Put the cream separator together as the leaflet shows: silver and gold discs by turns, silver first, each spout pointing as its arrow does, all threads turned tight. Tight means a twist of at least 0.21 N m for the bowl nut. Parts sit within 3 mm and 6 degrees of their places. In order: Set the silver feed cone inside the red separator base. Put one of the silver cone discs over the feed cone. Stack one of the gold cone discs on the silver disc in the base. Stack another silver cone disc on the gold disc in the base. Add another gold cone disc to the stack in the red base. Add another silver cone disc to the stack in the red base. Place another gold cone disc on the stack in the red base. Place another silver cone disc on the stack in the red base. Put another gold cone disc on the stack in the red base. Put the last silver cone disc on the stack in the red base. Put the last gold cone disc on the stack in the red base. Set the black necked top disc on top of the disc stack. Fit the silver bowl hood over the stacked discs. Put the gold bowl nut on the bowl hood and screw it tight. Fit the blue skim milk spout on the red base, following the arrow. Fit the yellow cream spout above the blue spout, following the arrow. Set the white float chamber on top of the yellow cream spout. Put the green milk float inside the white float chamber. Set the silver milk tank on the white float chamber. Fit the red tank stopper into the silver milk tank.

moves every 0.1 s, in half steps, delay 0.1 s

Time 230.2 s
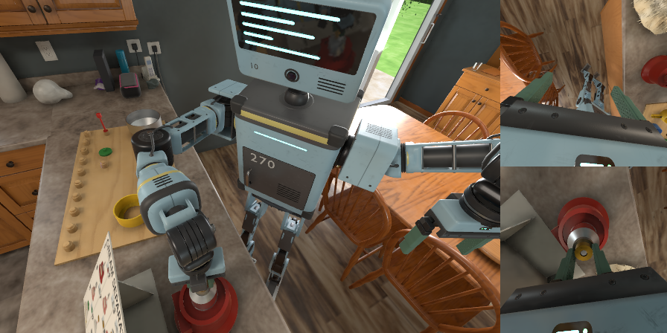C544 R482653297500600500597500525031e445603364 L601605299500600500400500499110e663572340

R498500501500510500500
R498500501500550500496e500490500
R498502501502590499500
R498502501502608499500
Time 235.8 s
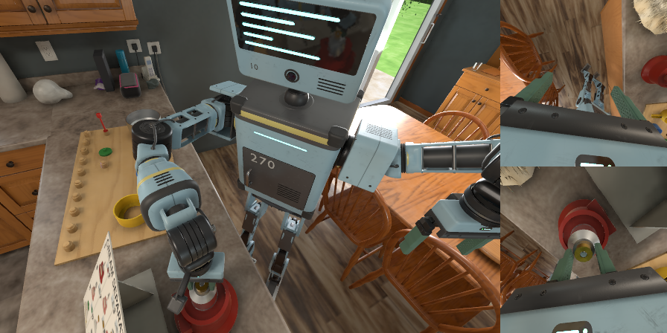C544 R482653297500600500401500489040e445597365 L601605299500600500400500499110e663572340

R500500500500388500500
R500500500500388500500
R500500500500390500500
R500500500500390500500
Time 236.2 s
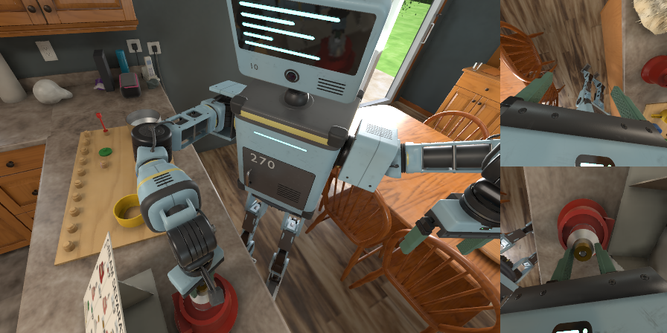C544 R482653297500600500442500419040e445599364 L601605299500600500400500499110e663572340

R500500500498388501500
R500500500498398501484
R500502500501440502500
R500500500
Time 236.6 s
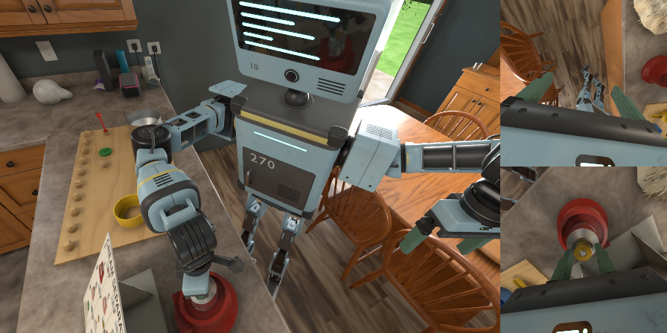C544 R482653297500600499518499402040e445601364 L601605299500600500400500499110e663572340

R502500499500498500500
R502500499500510500500
R502500499500546500493
R502500499499584498504
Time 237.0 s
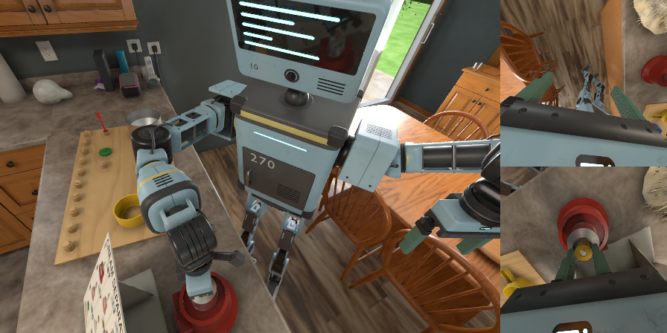C544 R482653297500600500526500403030e445601364 L601605299500600500400500499110e663572340

R502500499499600498500e501488502
R501500497499602498500
R501500497499602498500
R501500497499600498500
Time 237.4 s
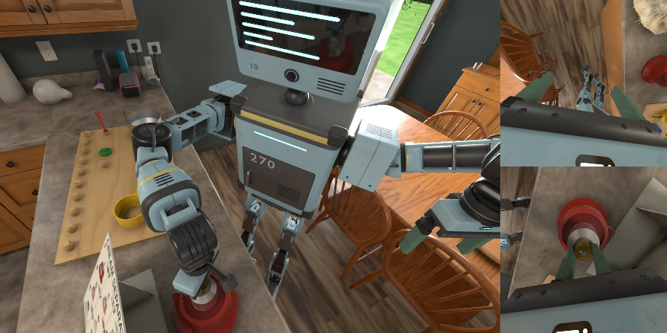C544 R482653298499600500458500409030e445599364 L601605300500600500400500499110e663572340

R501500497499600498500
R501500497499602498500
R500500496499602498500
R500500496499602498500
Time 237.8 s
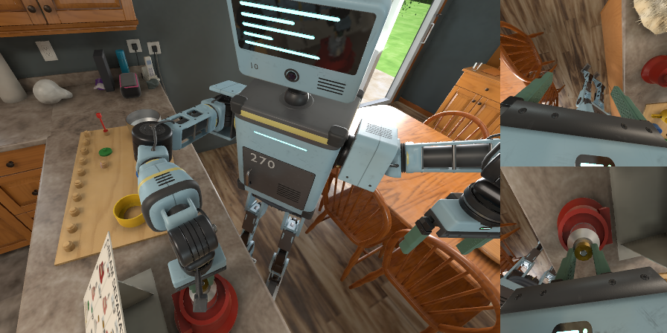C544 R482653298499600501407499463030e445598364 L601605300500600500400500499110e663572340

R498500496498602496500
R498500496498596496500
R498500496499570498500
R498500496499546498500
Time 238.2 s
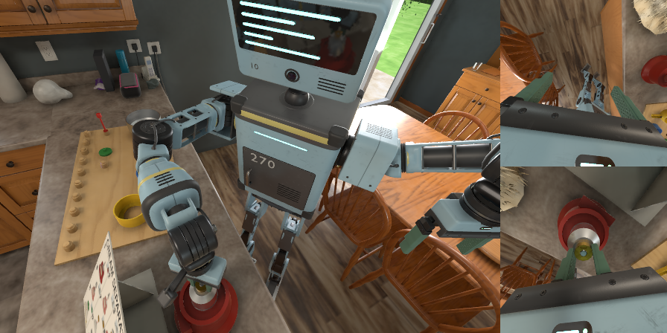C544 R482653298500600501407499536030e446597365 L601605300500600500400500499110e663572340

R498500496497536499500
R498500496497534499500e499490503
R498500496499532498500
R498500496499532498500
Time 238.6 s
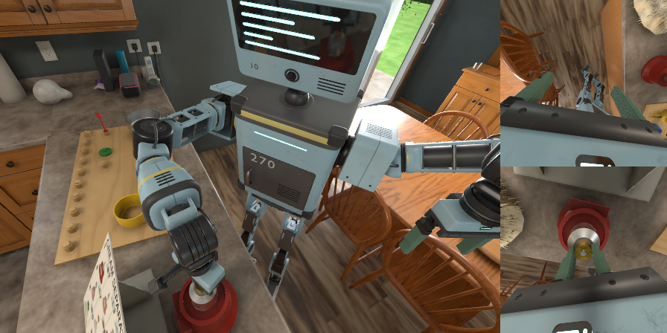C544 R482653298500600501422499563030e446596365 L601605300500600500400500499110e663572340

R498500496499532498500
R496500497497532499500
R496500497497534499500
R496500497499534498500
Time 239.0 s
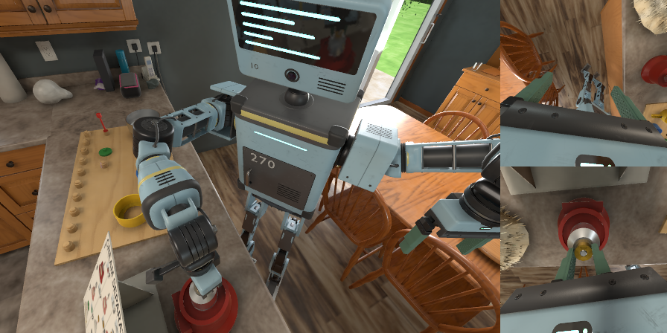C544 R482653298500600501437499578030e446595365 L601605300500600500400500499110e663572340

R496500497499532498500
R496500497498532501500
R496500497498534501500
R496500497498532501500
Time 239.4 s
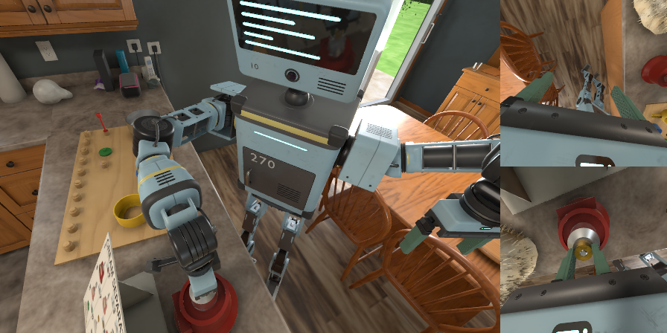C544 R482653298500600501461499592030e446594365 L601605300500600500400500499110e663572340

R500500500500494500500
hold
hold
hold
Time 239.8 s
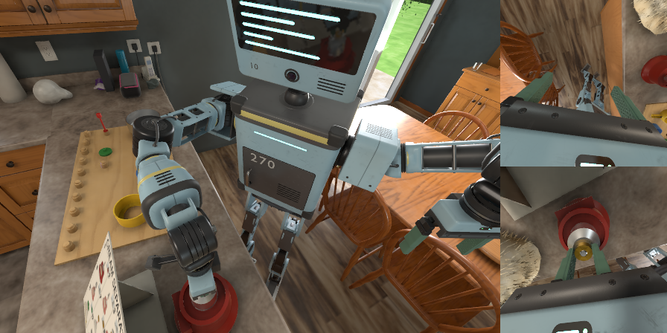C544 R482653298500600501465499594030e446594365 L601605299500600500400500499110e663572340

hold
R500500500500498500500
R500500500500502500500
R500500500500504500500
R500500500500506500500
R500500500500506500500
hold
R500500500500504500500
hold
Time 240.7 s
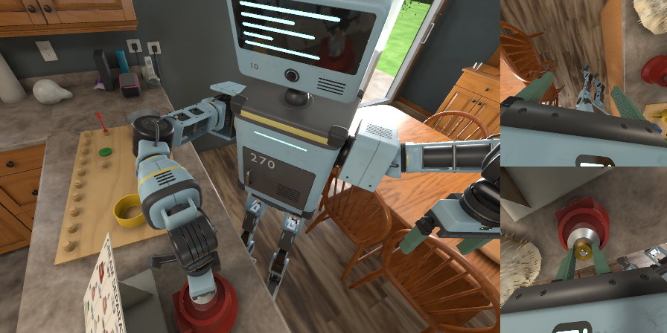C544 R482653298500600501467499594030e446594365 L601605299500600500400500499110e663572340

R500500500500504500514
hold
hold
hold
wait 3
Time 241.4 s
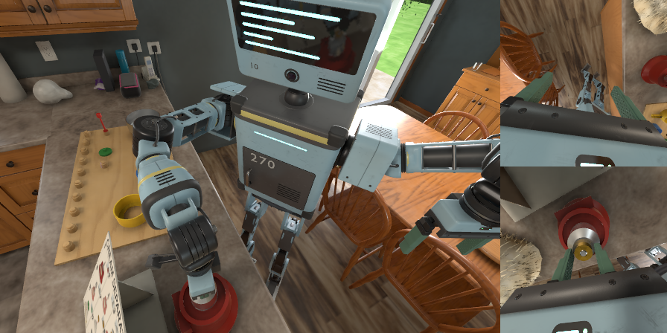C544 R482653298500600501467499594039e446594365 L601605299500600500400500499110e663572340

hold
R500498500
R500480500
R498462501
R485452506
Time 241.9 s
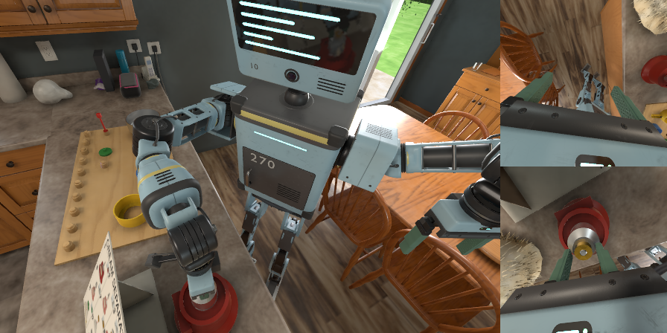C544 R482652298500600501468499595044e446593365 L601605299500600500400500499110e663572340

R466454513500502500500
R434468525500506500500
R405484538500510500500
R388500549500514500500
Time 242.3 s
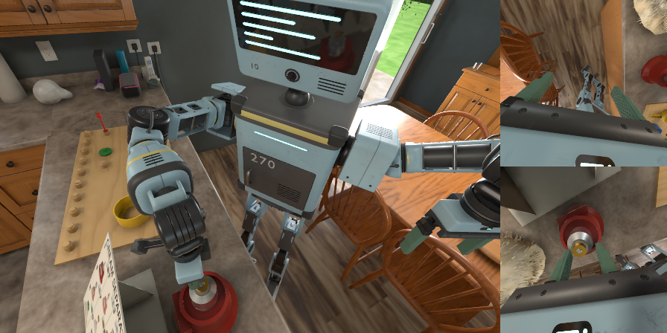C544 R475642301500600500470500595044e441589369 L601605299500600500400500499110e663572340

R387510556500516500500
R390518561500518500500
R395518567500520500476
R398520573502522499500
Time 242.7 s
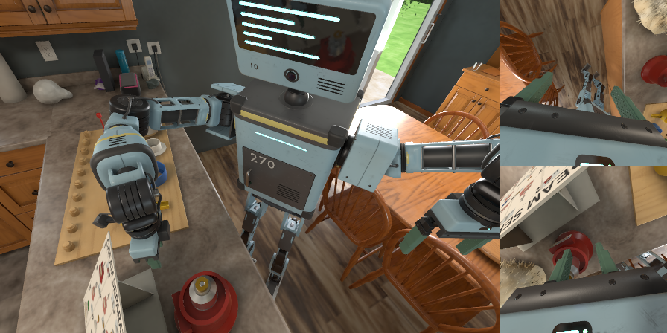C544 R451644313500600500482500598044e425590385 L601605299500600500400500499110e663572340

R402520577502524499500e445508589
R408522583500526500500
R413520589500526500500
R419522596500526500500
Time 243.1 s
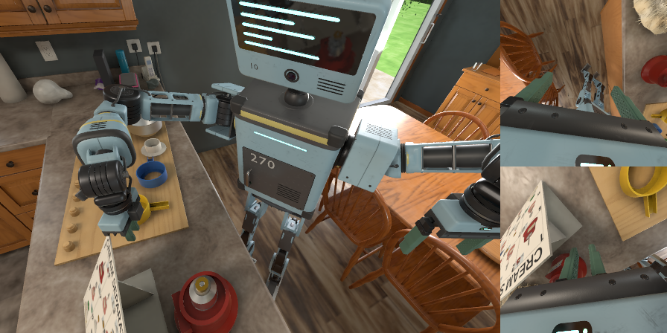C544 R430649330500600500500500600020e412593405 L601605299500600500400500499110e663572340

R426524601500526500500
R432526604501526502500
R438526608503524501500
R447526611502522499500
